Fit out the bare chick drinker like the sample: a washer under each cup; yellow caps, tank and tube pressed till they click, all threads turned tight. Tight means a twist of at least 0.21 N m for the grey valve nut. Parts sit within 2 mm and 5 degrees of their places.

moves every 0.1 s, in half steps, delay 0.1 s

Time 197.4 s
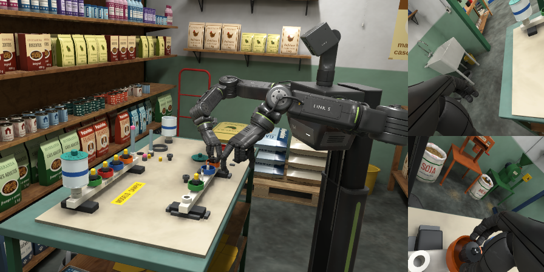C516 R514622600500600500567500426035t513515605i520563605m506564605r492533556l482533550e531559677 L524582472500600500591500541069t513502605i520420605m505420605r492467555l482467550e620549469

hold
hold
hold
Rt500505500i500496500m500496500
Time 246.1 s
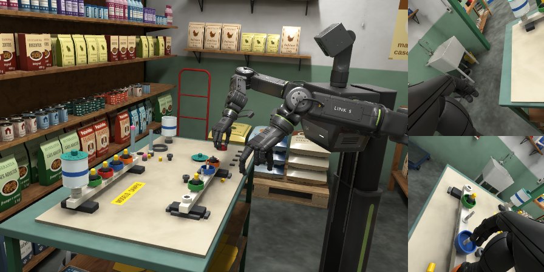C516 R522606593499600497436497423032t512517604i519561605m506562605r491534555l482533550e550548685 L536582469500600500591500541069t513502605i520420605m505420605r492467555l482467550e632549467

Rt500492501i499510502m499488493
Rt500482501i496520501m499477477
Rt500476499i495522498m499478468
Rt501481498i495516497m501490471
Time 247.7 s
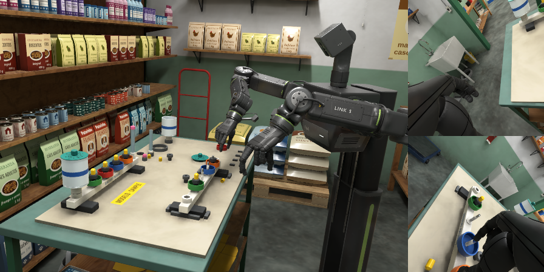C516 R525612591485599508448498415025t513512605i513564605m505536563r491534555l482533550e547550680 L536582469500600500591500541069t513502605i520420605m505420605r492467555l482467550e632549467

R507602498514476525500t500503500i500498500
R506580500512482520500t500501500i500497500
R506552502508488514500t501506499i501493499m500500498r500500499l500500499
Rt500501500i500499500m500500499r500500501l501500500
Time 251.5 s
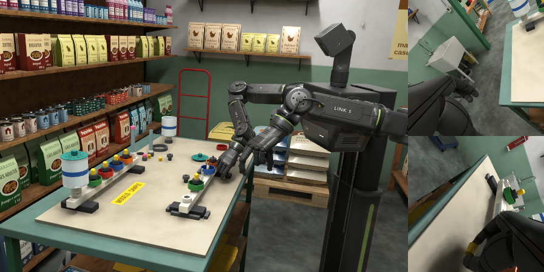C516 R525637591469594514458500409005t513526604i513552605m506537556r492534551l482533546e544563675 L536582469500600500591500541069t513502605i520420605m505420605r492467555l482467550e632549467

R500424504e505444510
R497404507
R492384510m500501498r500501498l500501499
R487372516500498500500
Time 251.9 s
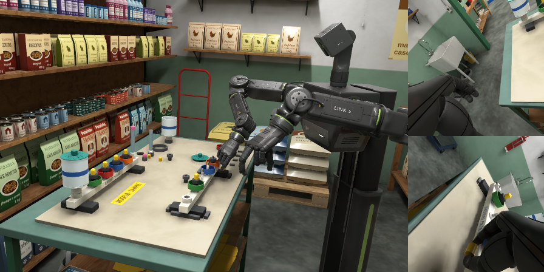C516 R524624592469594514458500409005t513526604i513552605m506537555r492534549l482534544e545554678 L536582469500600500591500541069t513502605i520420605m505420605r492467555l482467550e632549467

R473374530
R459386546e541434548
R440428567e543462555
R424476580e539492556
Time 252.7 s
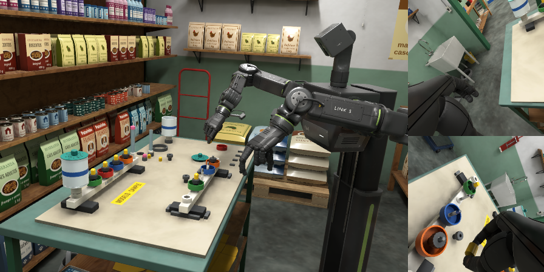C516 R507609609470594513459500409006t513526604i513552605m506538553r492535548l482534543e555547692 L536582470500600500591500541069t513502605i520420605m505420605r492467555l482467550e632549467

R432596577
R433596575
R435592569e494552500
R441586565
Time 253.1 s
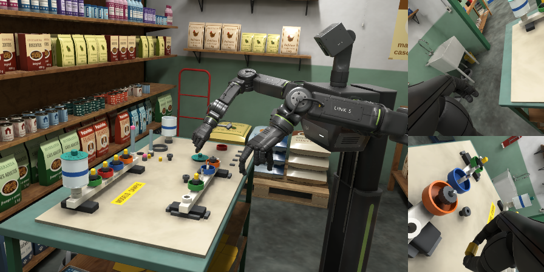C516 R495624621469594513460500408006t513526604i513552605m506538553r492535548l482534543e555554694 L536582470500600500591500541069t513502605i520420605m505420605r492467555l482467550e632549467

R451570554
R462556543
R477544526
R489538513
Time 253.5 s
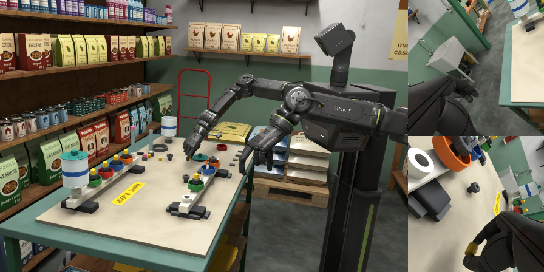C516 R487636630469594513460500408006t513526604i513552605m506538553r492535548l482534543e554559693 L536582470500600500591500541069t513502605i520420605m505420605r492467555l482467550e632549467

R499526504
R502514501
hold
hold
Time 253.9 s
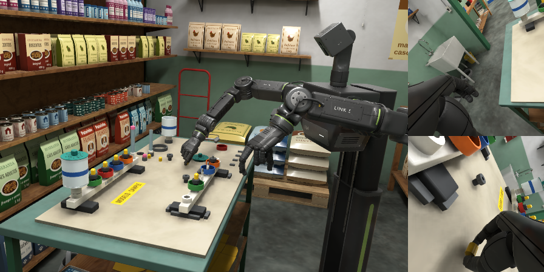C516 R486640631468594514460500408006t513526604i513552605m506538553r492535548l482534543e554561692 L536582470500600500591500541069t513502605i520420605m505420605r492467555l482467550e632549467

hold
hold
hold
hold
R503498499
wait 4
R504502501500498500500
R504506501
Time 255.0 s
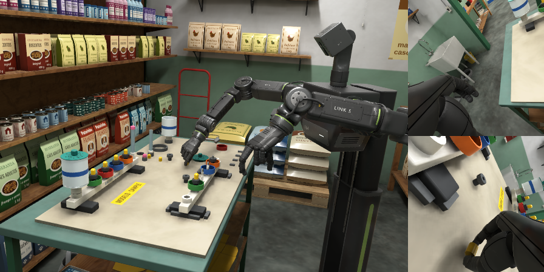C516 R486640630468594514460500408006t513526604i513552605m506538553r492535548l482534543e553561692 L536582470500600500591500541069t513502605i520420605m505420605r492467555l482467550e632549467

R504510501
R502512501
hold
hold
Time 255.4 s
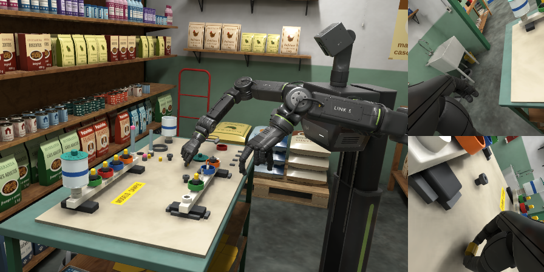C516 R486642630468594513461500408006t513526604i513552605m506538553r492535548l482534543e553562691 L536582470500600500591500541069t513502605i520420605m505420605r492467555l482467550e632549467

hold
hold
Rt501507498i501494498
Rt501500500i500499500
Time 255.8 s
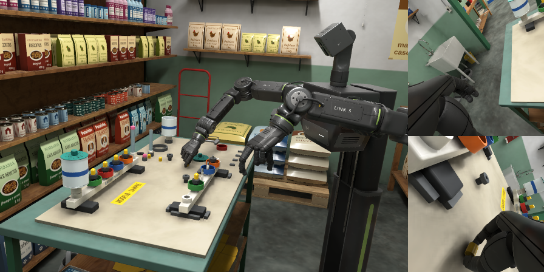C516 R486642630468594513461500408006t513526604i513552605m506538553r492535548l482534543e553562691 L536582470500600500591500541069t513502605i520420605m505420605r492467555l482467550e632549467

R503498499500502500500t500499500i500501500
Rt500498500i500501500
Rt500498500i500502500
R504498501t500498500i500503500
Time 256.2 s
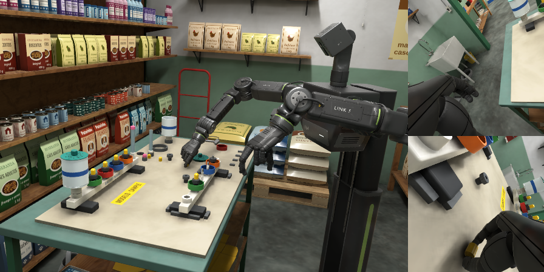C516 R486642630469594514460500408010t513523604i513554605m506538553r492535548l482534543e553562691 L536582470500600500591500541069t513502605i520420605m505420605r492467555l482467550e632549467

R504490501t500493500i500508500m500500502r500500502l500500501
R504478501m500499506r500499505l501498503
R502462501m500498506l500499504
R502452501499500497500m500499506
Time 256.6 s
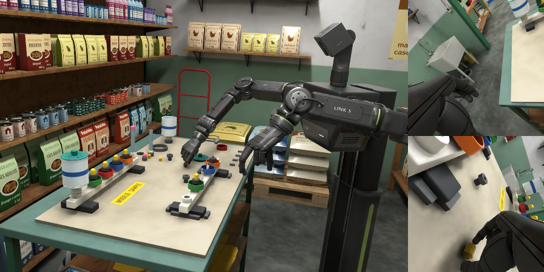C516 R486639630468594514460500408019t513517604i513562605m506536558r492534552l482533546e554561692 L536582470500600500591500541069t513502605i520420605m505420605r492467555l482467550e632549467

R499452502497502492500r500500502l500500502
R499458504494500483500r500500502e503494503
R497460503489500474500m500501501l500500501
R497458503485500466500r500500502l500500501
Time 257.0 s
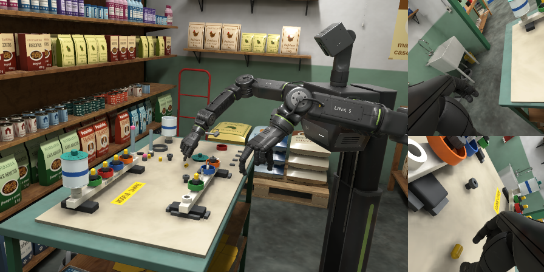C516 R486633631476596512460501408020t513517604i513562605m506536562r492534554l482533548e555559693 L536582469500600500591500541069t513502605i520420605m505420605r492467555l482467550e632549467

R497458501483500466500l500500501
R499460502483498466500
R500466500486498471500l501500501
R500474500490498477500
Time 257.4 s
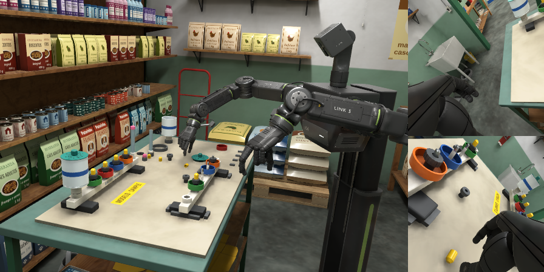C516 R486626631494600503460500408020t513517604i513562605m506537562r492534556l482533549e554560692 L536582470500600500591500541069t513502605i520420605m505420605r492467555l482467550e632549467

R500484500
hold
R502496501499500497500
hold
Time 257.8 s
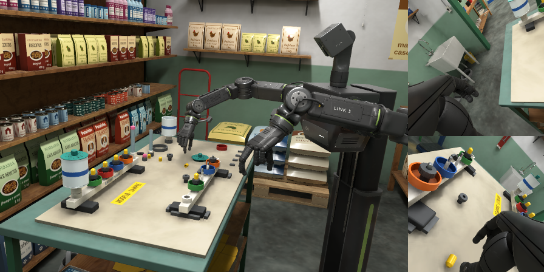C516 R486625630500600500461500408020t513517604i513562605m506537562r492534556l483533550e553561691 L536582470500600500591500541069t513502605i520420605m505420605r492467555l482467550e632549467

hold
hold
R501500503499506497500
R501500503498514495500
R501502503495522492500
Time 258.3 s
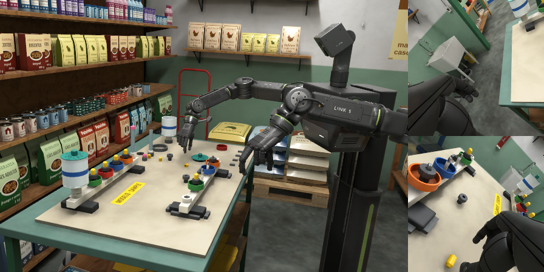C516 R486625630501600500460500409020t513517604i513562605m506537562r492534556l483533550e553561691 L536582470500600500591500541069t513502605i520420605m505420605r492467555l482467550e632549467

R501502503494530489500
R501504503491536486500
R499504502489542485500
R499506502487544484500e503490503 Le496500500
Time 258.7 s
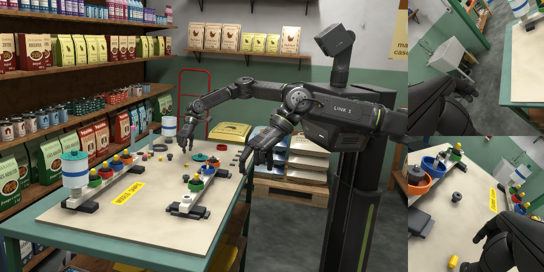C516 R486625630507600495445500417020t513517604i513562605m506537562r492534556l483533550e554561692 L536582470500600500591500541069t513502605i520420605m505420605r492467555l482467550e632549467

R500506504486544486500
R500506504486544486500
R502504505486544486500
R503506503484544487500
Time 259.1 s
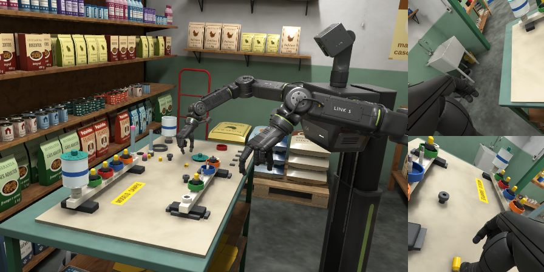C516 R486626631513598485426500433020t513517604i513562605m506537562r492534556l483533550e555559693 L536582470500600500591500541069t513502605i520420605m505420605r492467555l482467550e632549467

R503506503483546489500
R503506503482546491500
R502504505482546491500
R502506505482544491500e506492507
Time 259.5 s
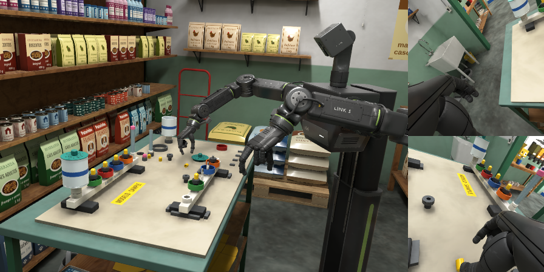C516 R486627631514595473411500453020t513517604i513562605m506537562r492534556l483533550e556557695 L536582470500600500591500541069t513502605i520420605m505420605r492467555l482467550e632549467

R503506503479544492500e507502509
R503506503479544494500e510508513
R506506502479544494500e513514516
R505506504480544497500
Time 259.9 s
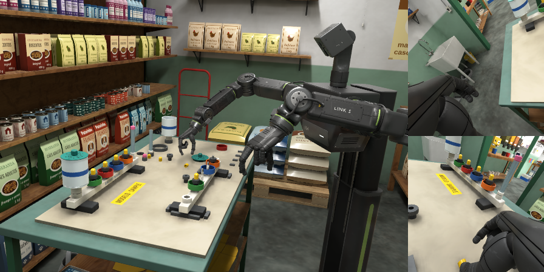C516 R486628631510591460403500477020t513517604i513562605m506537562r492534556l483533550e558558697 L536582470500600500591500541069t513502605i520420605m505420605r492467555l482467550e632549467

R506508502479546498500
R506506502478546500500
R506508502478546500500
R505506504478546502500
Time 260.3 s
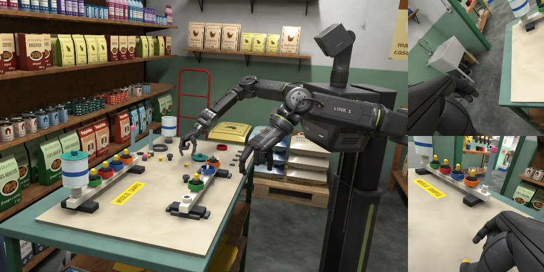C516 R486630631500586449400500501020t513517604i513562605m506537562r492534556l483533550e561563700 L536582470500600500591500541069t513502605i520420605m505420605r492467555l482467550e632549467

R503506503480546503500
R503504503481544505500
R504504501483540506500
R504504501484532507500
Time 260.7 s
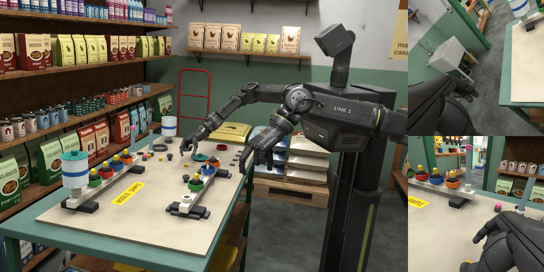C516 R486631631485580442403500526020t513517604i513562605m506537562r492534556l483533550e564570702 L536582470500600500591500541069t513502605i520420605m505420605r492467555l482467550e631549467

R504502501488526504500
R504502501492516503500
R502500501
hold
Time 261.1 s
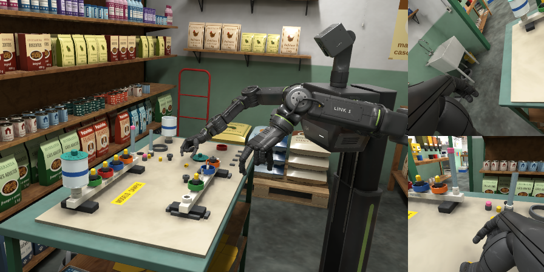C516 R486631631475575439408500539020t513517604i513562605m506537562r492534556l483533550e565573703 L536582470500600500591500541069t513502605i520420605m505420605r492467555l482467550e631549467

hold
hold
R502512501
R502526501
R502540501
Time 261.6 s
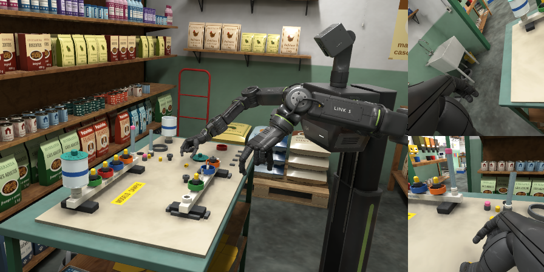C516 R486632631474575439408500539020t513517604i513562605m506537562r492534556l483533550e565574702 L536582470500600500591500541069t513502605i520420605m505420605r492467555l482467550e631549467

R502544501
R502542501
R503536503
R504528501
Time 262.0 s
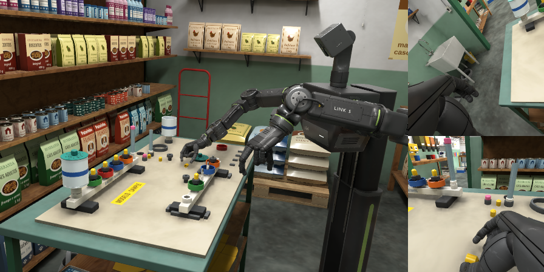C516 R486639631474575439408500539020t513517604i513562605m506537562r492534556l483533550e564578701 L536582470500600500591500541069t513502605i520420605m505420605r492467555l482467550e631549467

R502520501
hold
hold
hold
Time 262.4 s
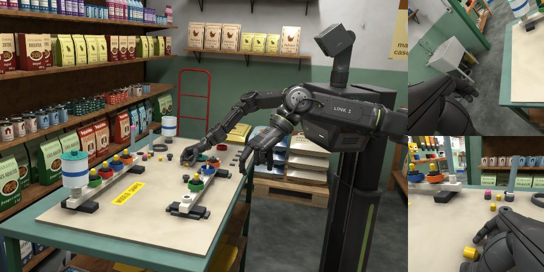C516 R486642631474575439408500539020t513517604i513562605m506537562r492534556l483533550e564579700 L536582470500600500591500541069t513502605i520420605m505420605r492467555l482467550e631549467

hold
Rt500503500i500498500
Rt500505500i500496500
R502500501500502500500t500505500i500496500
Rt500504500i500496500
Rt500504500i500496500
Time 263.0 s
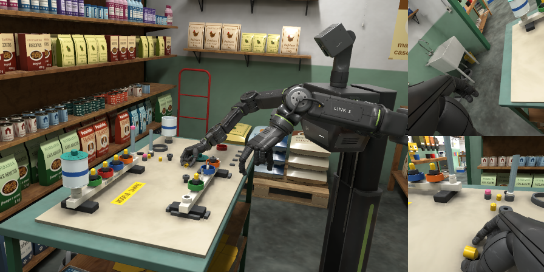C516 R486642631474575440408500540014t513521604i513558605m506537562r492534556l483533550e564579700 L536582470500600500591500541069t513502605i520420605m505420605r492467555l482467550e631549467

R504498501500502500500t500504500i500496500
Rt500504500i500496500
Rt500504500i500496500
Rt499504500i500495500
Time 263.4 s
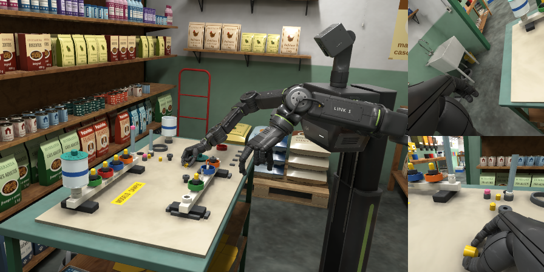C516 R486642631473575440409500541007t513526604i513554605m506537562r492534556l483533550e564579700 L536582470500600500591500541069t513502605i520420605m505420605r492467555l482467550e631549467

R502500501500502500500t500501500i500498500
Rt500505498i501495498r500500499
R502498501t501510496i502490496m500500497r500500498l500500498
R502490501t501513495i502487495r500500497
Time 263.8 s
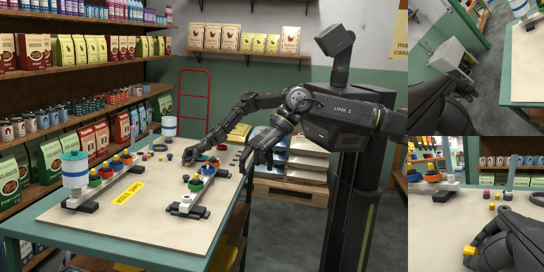C516 R486642631473575440409500541005t513527604i513552605m506537562r492534555l483533550e564579700 L536582470500600500591500541069t513502605i520420605m505420605r492467555l482467550e631549467

R502478501i502488496l500500498
R502466501t501512496m500500497r500500498l500500498e500478506
R502460501r500500498
R500468500503496499500m500500497r500500498l500500498
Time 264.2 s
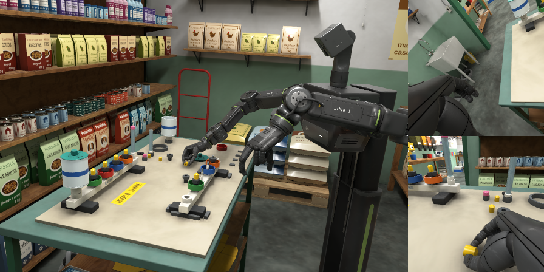C516 R486639631473575440409500541004t513528604i514551605m506537558r492533552l482533547e564577701 L536582470500600500591500541069t513502605i520420605m505420605r492467555l482467550e631549467

R500480500508490497500
R498492499516482493500m500500498r500500498l500501498
R498496499523476492500
R499496497527470491500m500500498r500500498l500501498
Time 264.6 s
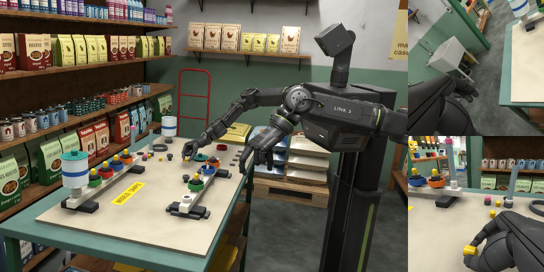C516 R486636631478579443407500536004t513528604i514551605m506537555r492533550l482534545e563573701 L536582470500600500591500541069t513502605i520420605m505420605r492467555l482467550e631549467

R499496497529466492500
R499496497531464493500
R499496497533464493500m500501499r500501499l500501499
R499496497534464496500e471464474
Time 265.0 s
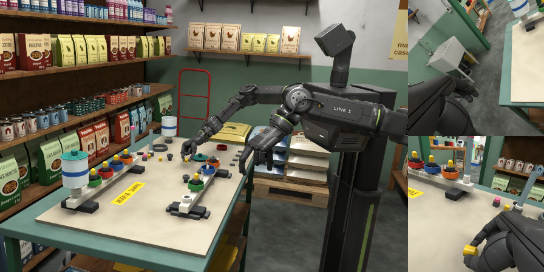C516 R486636631491588453402500518004t513528604i514551605m506537554r492533548l482535543e560568698 L536582470500600500591500541069t513502605i520420605m505420605r492467555l482467550e632549467

R500496496535464498500
R500496496535464498500
R502498494534464500500t502512496r499501499
R502498494533464502500
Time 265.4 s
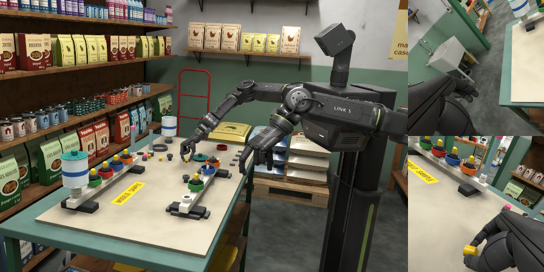C516 R486636630501595470400500498004t513528604i514551605m506538553r492534548l482535543e556563695 L536582470500600500591500541069t513502605i520420605m505420605r492467555l482467550e632549466

R501498496535464505500
R501498496534464507500
R504498495534464507500
R504498495533464509500e482478474
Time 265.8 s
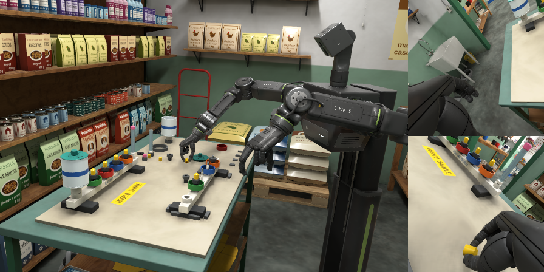C516 R486636630502599489402500478004t514528604i514551605m506538553r491535547l482535542e553560691 L536582470500600500591500541069t513502605i520420605m505420605r492467555l482467550e632549466

R504500495532464510500
R503498497532464512500
R504498495531464514500
R503500497530464516500
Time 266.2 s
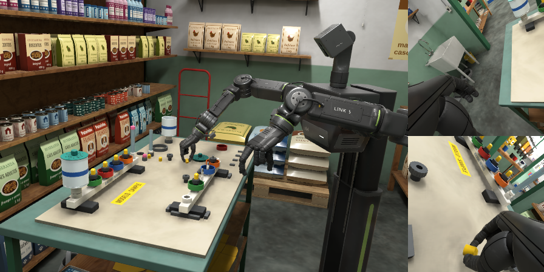C516 R486636630497600507409500459004t514528604i514551605m506538553r491535547l482535542e551557688 L536582469500600500591500541069t513502605i520420605m505420605r492467555l482467550e632550467

R505500498528464517500e497508497
R505500498527466519500
R507500498527466519500
R507502498526466521500
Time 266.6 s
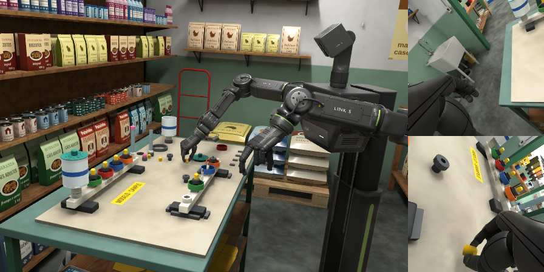C516 R486636630485596521419500442004t514528604i514551605m506538553r491535547l482535542e551558688 L536582470500600500591500541069t513502605i520420605m505420605r492467555l482467550e632549467

R505502498526464523500
R507502498523464524500
R507502498522464526500
R507502498522464526500
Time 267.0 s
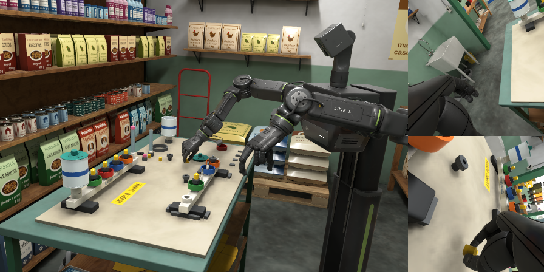C516 R486637630468590530432500427004t514528604i514551605m506538553r491535547l482535542e551559689 L536582469500600500591500541069t513502605i520420605m505420605r492467555l482467550e632549467

R506502500520464527500
R506502500519464529500
R506502500517464528500
R506502502514466529500
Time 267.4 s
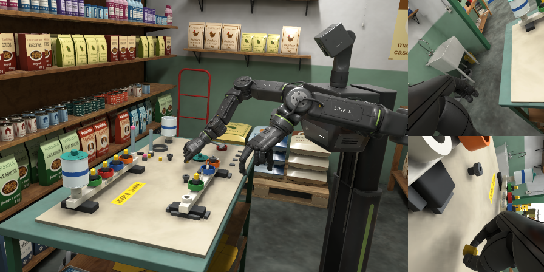C516 R486637629448580531448500415004t514528604i514551605m506538553r491535547l482535542e553562691 L536582469500600500591500541069t513502605i520420605m505420605r492467555l482467550e632549467

R507504503513468527500
R506502502510474523500
R505504504508480518500
R504512501
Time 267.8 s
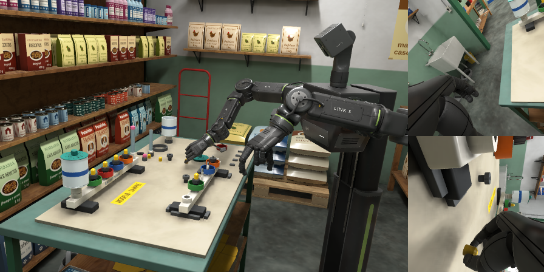C516 R486637629433569527463500407004t514528604i514551605m506538553r491535547l482535542e556565694 L536582470500600500591500541069t513502605i520420605m505420605r492467555l482467550e632549467

R504522501
R502520501499498502500
hold
hold
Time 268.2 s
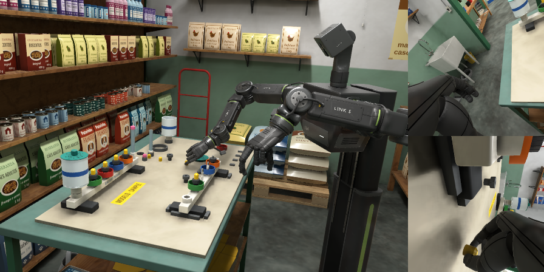C516 R486640629430566525467500406004t514528604i514551605m506538553r491535547l482535542e556568694 L536582470500600500591500541069t513502605i520420605m505420605r492467555l482467550e631549467

hold
hold
R502500501
R502504501501498503500
R502508501
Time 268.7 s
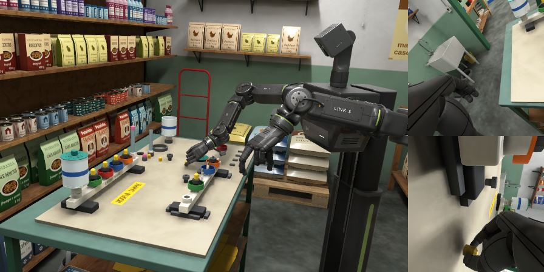C516 R487640629429566525467500406004t514528604i514551605m506538553r491535547l482535542e556568694 L536582470500600500591500541069t513502605i520420605m505420605r492467555l482467550e632549467

R502510501
R504510501
hold
hold
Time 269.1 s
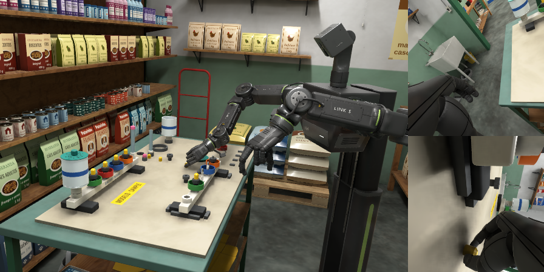C516 R487642629429566524468500405004t514528604i514551605m506538553r491535547l482535542e556570694 L536582470500600500591500541069t513502605i520420605m505420605r492467555l482467550e632549467

R501500503
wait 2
Rt501508498i501491497r500501500
R502500501500502500500t500503499i500497499
Rt500499500i500501500r500499500
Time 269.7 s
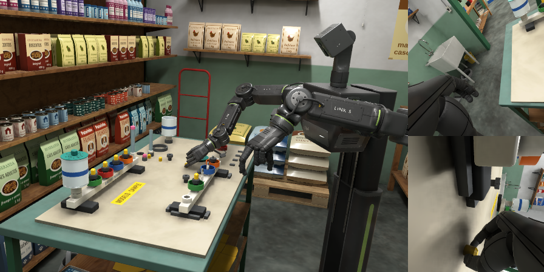C516 R487642629429566524468500405004t513528604i513552605m506538553r491535547l482535542e556570694 L536582469500600500591500541069t513502605i520420605m505420605r492467555l482467550e631549467

Rt500499500i500501500r500499500
R499498502500502500500t500498500i500501500
Rt500498500i500502500
R502488501t500494500i500506500m500500501r500500501l500499501e495488496
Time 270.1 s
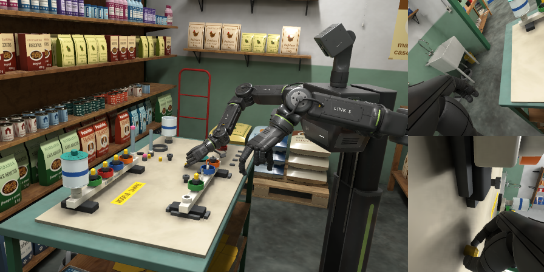C516 R487642629429566525467500406008t513525604i513554605m506538553r491535547l482535542e556570694 L536582470500600500591500541069t513502605i520420605m505420605r492467555l482467550e631549467

R502478501t500492500i500508500m500499504r500500503l501498502
R502462501t500493500m500498506r500501504l500499503
R502452501498500499500m499499506r500499505l500499503
R501456503497504492500t500497500m499500505r500499503l500499505
